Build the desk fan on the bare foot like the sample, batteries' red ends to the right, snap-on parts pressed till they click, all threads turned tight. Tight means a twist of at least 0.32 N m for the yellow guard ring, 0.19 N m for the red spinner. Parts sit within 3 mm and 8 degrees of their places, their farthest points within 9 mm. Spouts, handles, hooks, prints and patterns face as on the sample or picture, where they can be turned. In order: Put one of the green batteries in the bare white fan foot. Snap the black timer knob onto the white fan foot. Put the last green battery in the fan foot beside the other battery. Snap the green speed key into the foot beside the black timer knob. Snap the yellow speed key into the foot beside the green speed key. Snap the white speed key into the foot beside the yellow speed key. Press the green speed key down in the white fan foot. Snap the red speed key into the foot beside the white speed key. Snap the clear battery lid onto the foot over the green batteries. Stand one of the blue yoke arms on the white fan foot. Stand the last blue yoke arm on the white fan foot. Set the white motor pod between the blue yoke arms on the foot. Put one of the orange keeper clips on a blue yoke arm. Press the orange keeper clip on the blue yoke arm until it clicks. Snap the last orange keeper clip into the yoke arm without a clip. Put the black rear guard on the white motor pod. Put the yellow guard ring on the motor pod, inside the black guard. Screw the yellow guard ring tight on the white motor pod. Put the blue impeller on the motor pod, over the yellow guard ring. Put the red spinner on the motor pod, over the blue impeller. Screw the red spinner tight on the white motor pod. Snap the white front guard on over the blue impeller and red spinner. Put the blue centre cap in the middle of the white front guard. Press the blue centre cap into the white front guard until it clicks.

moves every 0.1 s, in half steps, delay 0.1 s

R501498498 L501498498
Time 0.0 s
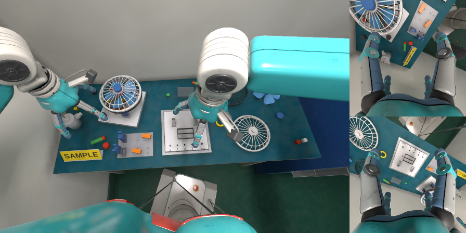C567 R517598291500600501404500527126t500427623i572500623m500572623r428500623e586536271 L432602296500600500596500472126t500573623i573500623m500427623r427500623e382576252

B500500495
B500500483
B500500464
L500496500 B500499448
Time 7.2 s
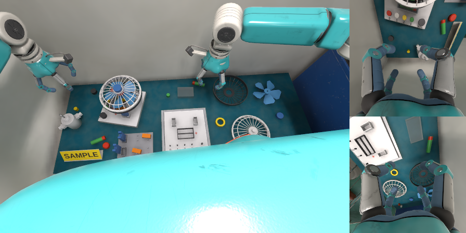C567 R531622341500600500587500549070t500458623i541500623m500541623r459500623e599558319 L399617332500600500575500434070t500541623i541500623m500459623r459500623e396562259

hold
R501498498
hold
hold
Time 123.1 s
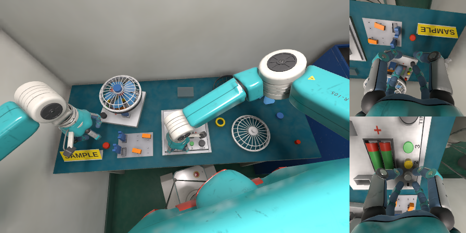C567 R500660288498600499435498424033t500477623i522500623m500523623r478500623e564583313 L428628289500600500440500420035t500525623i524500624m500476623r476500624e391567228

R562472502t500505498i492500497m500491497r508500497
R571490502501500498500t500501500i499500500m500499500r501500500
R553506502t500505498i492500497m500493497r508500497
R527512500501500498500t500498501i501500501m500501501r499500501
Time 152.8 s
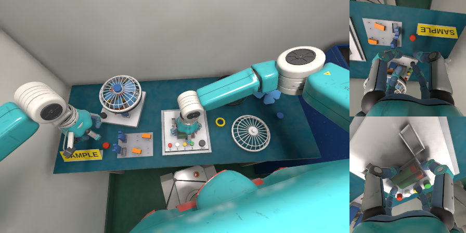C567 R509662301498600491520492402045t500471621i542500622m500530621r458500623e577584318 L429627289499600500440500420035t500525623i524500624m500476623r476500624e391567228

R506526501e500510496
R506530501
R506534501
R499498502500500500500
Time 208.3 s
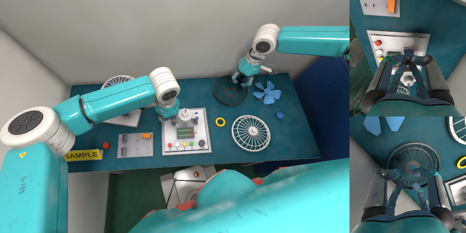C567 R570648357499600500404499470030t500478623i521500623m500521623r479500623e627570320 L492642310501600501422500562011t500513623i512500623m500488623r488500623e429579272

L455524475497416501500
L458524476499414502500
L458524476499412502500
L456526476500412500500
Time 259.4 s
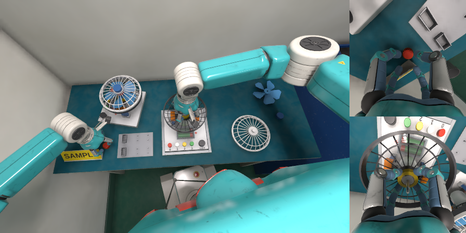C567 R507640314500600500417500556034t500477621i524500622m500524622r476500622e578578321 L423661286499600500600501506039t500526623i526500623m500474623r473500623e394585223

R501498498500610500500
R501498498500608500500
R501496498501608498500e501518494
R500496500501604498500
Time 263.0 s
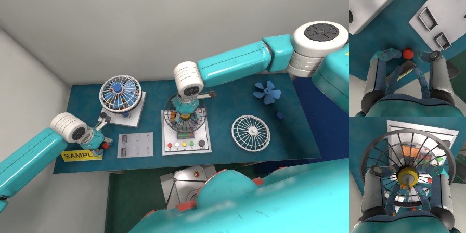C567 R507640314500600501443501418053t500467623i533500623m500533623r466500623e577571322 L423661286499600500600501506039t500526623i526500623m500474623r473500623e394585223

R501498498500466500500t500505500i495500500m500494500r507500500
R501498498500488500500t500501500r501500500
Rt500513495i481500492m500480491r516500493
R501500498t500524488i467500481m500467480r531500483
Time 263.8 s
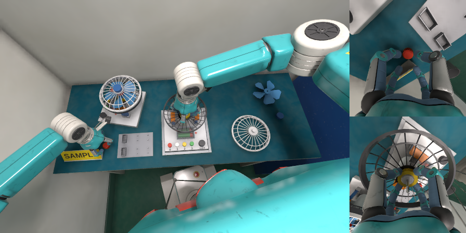C567 R507640314500600500479500402034t500476623i524500623m500524623r476500622e577570322 L423661286499600500600501506039t500526623i526500623m500474623r473500623e394585223

R501498498500504500500t500524487i466500479m500465478r532500481
R500498500500522500500
R500498500500540500500e500500500
R501498498500550500500
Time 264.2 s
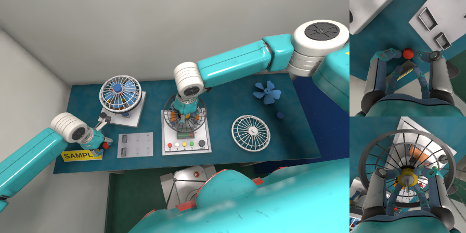C567 R507640314500600500477500403034t500476623i524500623m500524623r476500622e577571322 L423661286499600500600501506039t500526623i526500623m500474623r473500623e394585223

R501498498500552500500
R501498498500552500500
R501498498500552500500
R501498498500552500500
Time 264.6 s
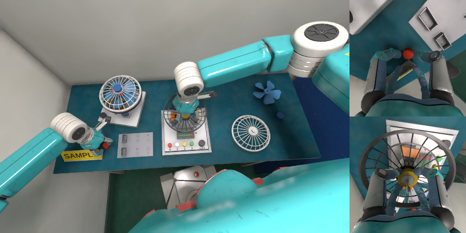C567 R507640314500600500443500418034t500476623i524500623m500524623r476500622e577572322 L423661286499600500600501506039t500526623i526500623m500474623r473500623e394585223

R498498499500552500500
R498498499500550500500
R501498498501550498500
R501498498501552498500
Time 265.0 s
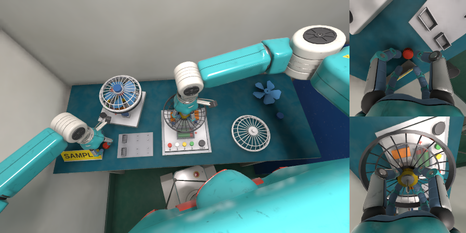C567 R507641314500600500414500449034t500476623i524500623m500524623r476500622e578573322 L423661286499600500600501506039t500526623i526500623m500474623r473500623e394585223

R501498498500552500500
R501498498500552500500e500500500
R501498498500552500500
R500498500500550500500
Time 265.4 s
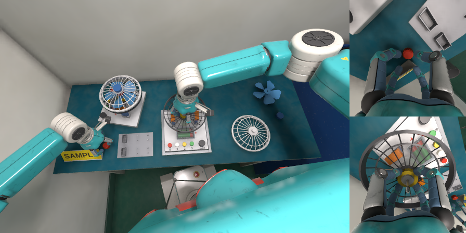C567 R507641314500600500402500480034t500476623i524500623m500524623r476500622e578575322 L423661286499600500600501506039t500526623i526500623m500474623r473500623e394585223

R501498498500550500500
R501498498500552500500
R501498498500552500500
R498498499500552500500
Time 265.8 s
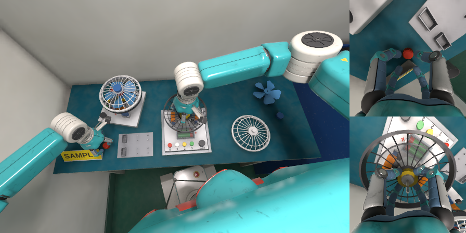C567 R507641314500600500402500518034t500476623i524500623m500524623r476500622e578576321 L423661286499600500600501506039t500526623i526500623m500474623r473500623e394585223

R499498497500552500500
R501498498501550498500
R501498498501550498500
R500498500500552500500
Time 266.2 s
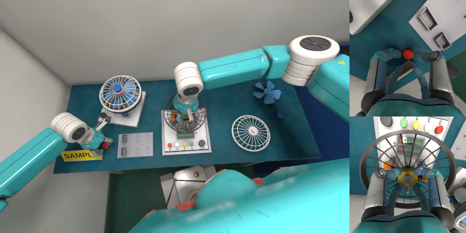C567 R507641314500600500416500554034t500476623i524500623m500524623r476500622e578578321 L423661286499600500600501506039t500526623i526500623m500474623r473500623e394585223

R500498500500552500500
R501498498500552500500
R501498498500552500500
R501498498500552500500i467500480m501466479
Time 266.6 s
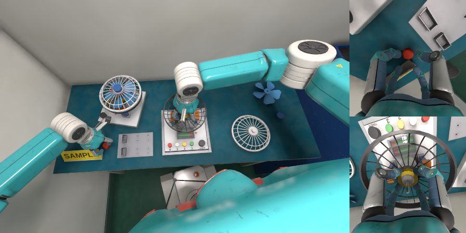C567 R507641314500600500446500584034t500476623i524500623m500524623r476500622e579581320 L423661286499600500600501506039t500526623i526500623m500474623r473500623e394585223

R501498498500550500500e501504498
R501498498500550500500
R500498500501550498500
R501498498501552498500
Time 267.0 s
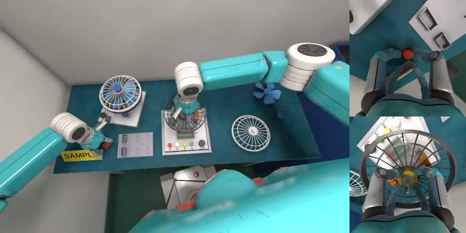C567 R507641314500600500481500598034t500476623i524500623m500524623r476500622e579582319 L423661286499600500600501506039t500526623i526500623m500474623r473500623e394585223

R501498498502552501500
R501498498500552500500
R501498498500552500500
R498498499500552500500
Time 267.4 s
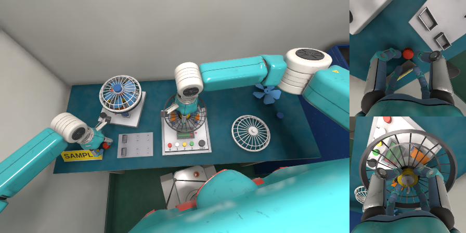C567 R507641314500600500519500598034t500476623i524500623m500524623r476500622e579585318 L423661286499600500600501506039t500526623i526500623m500474623r473500623e394585223

R501498498500552500500
R501498498500552500500
R500498500500550500500
R500500500500552500500e499508497
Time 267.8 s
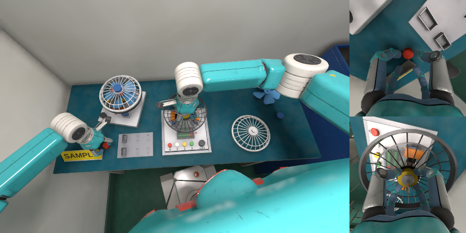C567 R507641314500600500551500586034t500476623i524500623m500524623r476500622e579588317 L423661286499600500600501506039t500526623i526500623m500474623r473500623e394585223

R501500498501550498500t500519491i474500486m501473486r525500487
R501498498500498500500t500507498i490500497m500490497r509500497
Rt500499500i501500500m500501500r499500500
Rt500498500i502500500m500502500r498500500
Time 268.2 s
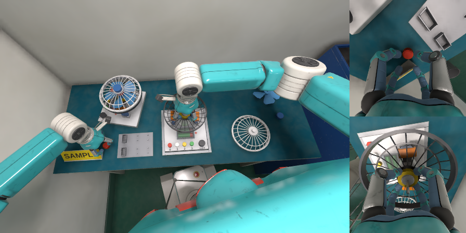C567 R507641314500600500571500570035t500476623i524500623m500525623r476500622e579589316 L423661286499600500600501506039t500526623i526500623m500474623r473500623e394585223

Rt500497500i503500500m500502500r497500500
Rt500496500i503500500m500503500r497500500
Rt500493500i507500500m500507500r493500500
hold
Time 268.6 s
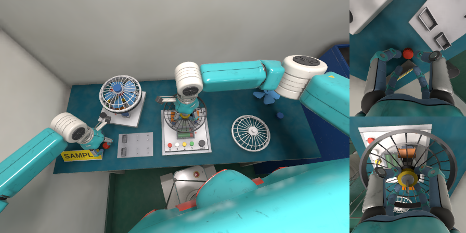C567 R507641314500600500568500573041t500473623i527500623m500527623r473500623e579589317 L423661286499600500600501506039t500526623i526500623m500474623r473500623e394585223

hold
R500494500m500504500
hold
hold
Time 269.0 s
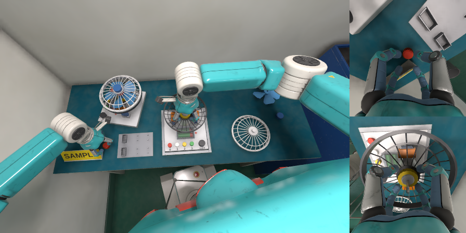C567 R507641314500600500568500573052t500467623i533500623m500533623r467500623e579589317 L423661286499600500600501506039t500526623i526500623m500474623r473500623e394585223

R501496498500496500500m500499500
R501496498500478500500m500499500
R501496498500456500500
R501498498500432500500
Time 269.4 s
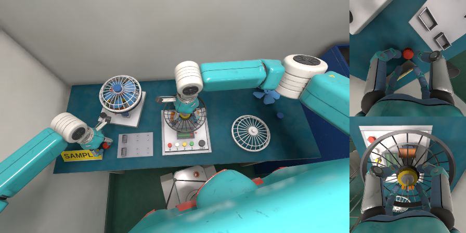C567 R507640314500600500563500578054t500467623i533500623m500534623r466500623e579588317 L423661286499600500600501506039t500526623i526500623m500474623r473500623e394585223

R501498498502412501500
R500498500501402503500
R501496498499398502500
R501496498500398500500
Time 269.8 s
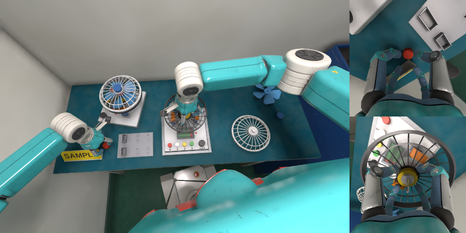C567 R507640314500600500509500600054t500467623i533500623m500534623r466500623e579585318 L423661286499600500600501506039t500526623i526500623m500474623r473500623e394585223

R501498498500402500500t500504500i496500500m500495500r503500500e496476507
R500498500500420500500t500512500i488500500m500488500r511500500
R501498498500442500500m500488500
R501498498500468500500t500505500i494500500m500494500r509500500
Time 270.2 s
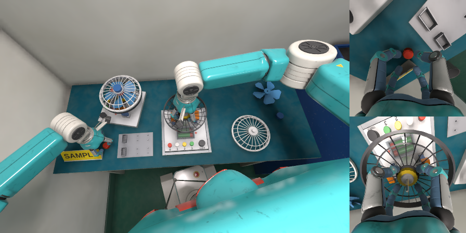C567 R507640314500600500443500582045t500471623i530500623m500530623r469500623e579580320 L423661286499600500600501506039t500526623i526500623m500474623r473500623e394584223

Rt500506498i493500497m500491497r507500498
R500500500t500517492i477500489m500475488r522500490
Rt500525485i466500478m500464477r533500479
R499500497t500524486i467500480m500465478r532500480
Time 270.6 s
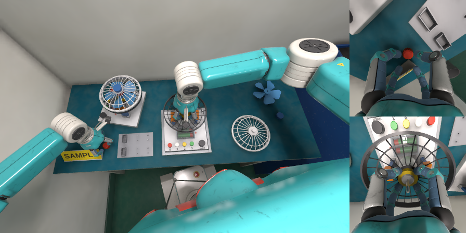C567 R507640314500600500432501573036t500476623i524500623m500526624r474500623e579580320 L423661286499600500600501506039t500526623i526500623m500474623r473500623e394585223

Rt500523487i469500481m500466479r531500482
R501498498t500525486i467500479m500464477r533500480
Rt500526485i465500477m500463475r534500478
Rr535500478
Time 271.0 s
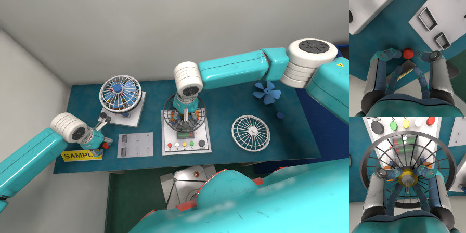C567 R507641314500600500432500573035t500477622i523500622m500525623r475500622e579580320 L423661286499600500600501506039t500526623i526500623m500474623r473500623e394585223

hold
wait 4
R501500498500520500500
R501500498500542500500
R500500500500552500500
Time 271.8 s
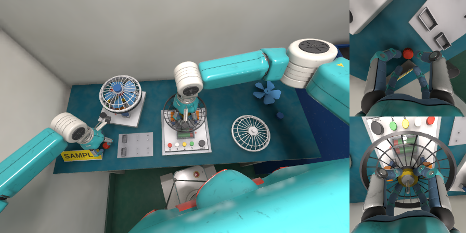C567 R507641314500600500436501577035t500477622i523500622m500525623r475500622e579580320 L423661286499600500600501506039t500526623i526500623m500474623r473500623e394584223

R500502500500552500500
R501498498500494500500i466500478r536500477
Rt500523487i468500480r537500476
hold
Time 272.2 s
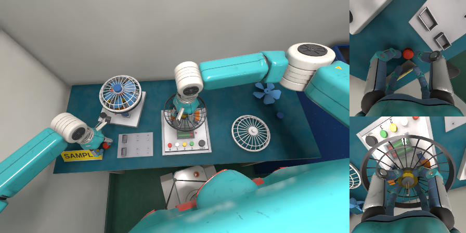C567 R507640314500600499453500588034t500479621i521500621m500527623r474500623e579582319 L423661286499600500600501506039t500526623i526500623m500474623r473500623e394585223

Ri468501480
hold
R500496500500500500500t500519490i474501485m499467481r532501483
R500496500500490500500t500507497i489500495m500486495r513500495
R501496498500480500500t500499500i501500500m500501500r499500500
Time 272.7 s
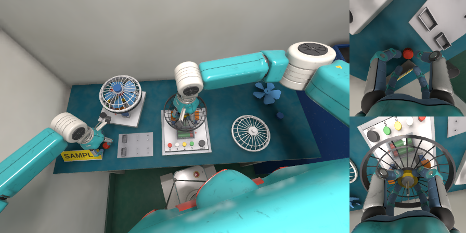C567 R507641314500600499448501585034t500479621i521500622m500527623r473500623e579582319 L423661286499600500600501506039t500526623i526500623m500474623r473500623e394585223

R501496498500484500500t500498500i502500500m500501500r499500500
Rt500497500i502500500m500502500r498500500
Rt500497500i503500500m500503500r497500500
Rt500492501i509500501m500506500r493500500
